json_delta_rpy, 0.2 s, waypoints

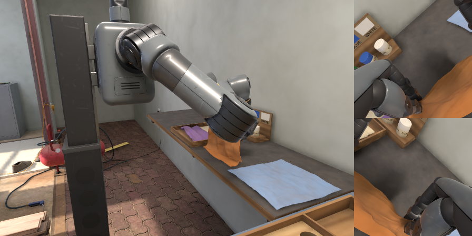R 481 -125 914, -32 -1 -95, 94 9 -32, 0, tips 16 35 122, 24 48 124, 6 47 123, -14 43 56. L 482 49 913, -30 -2 -95, -95 10 30, 0, tips 17 -39 125, 24 -52 125, 6 -50 125, -14 -43 56. Base. Camera -77 -822 1218, 36 90 -25, 93 -38 -1

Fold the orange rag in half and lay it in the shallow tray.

{"right": {"position": {"x": 11.2, "y": -0.2, "z": -11.6}, "rotation": {"roll": 0.2, "pitch": 0.5, "yaw": 0.0}, "thumb": {"thumb_x": 5.1, "thumb_y": 31.2, "thumb_z": -14.1}, "index": {"index_x": -1.0, "index_y": -18.5, "index_z": -9.2}, "middle": {"middle_x": 0.0, "middle_y": -13.1, "middle_z": -8.4}, "ring": {"ring_x": 0.1, "ring_y": 0.0, "ring_z": -0.1}}, "left": {"position": {"x": 11.2, "y": -0.2, "z": -11.6}, "rotation": {"roll": -0.1, "pitch": 0.9, "yaw": 0.0}, "thumb": {"thumb_x": 3.0, "thumb_y": -25.3, "thumb_z": -9.9}, "index": {"index_x": -0.9, "index_y": 13.2, "index_z": -4.9}, "middle": {"middle_x": 0.0, "middle_y": 10.3, "middle_z": -5.8}, "ring": {"ring_x": 0.1, "ring_y": 0.0, "ring_z": -0.1}}}
